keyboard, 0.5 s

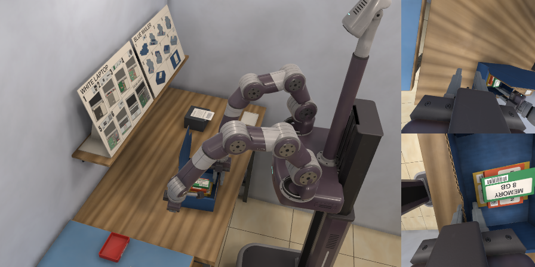R 138 1340 1331, -2 98 -18, -98 1 18, 22. L -53 1235 1087, -10 91 41, 15 -39 91, 30. Base. Camera 2174, 3 62 78, 100 -4 0

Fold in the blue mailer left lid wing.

R> f2 L> a33 f4 w39 i3 l1
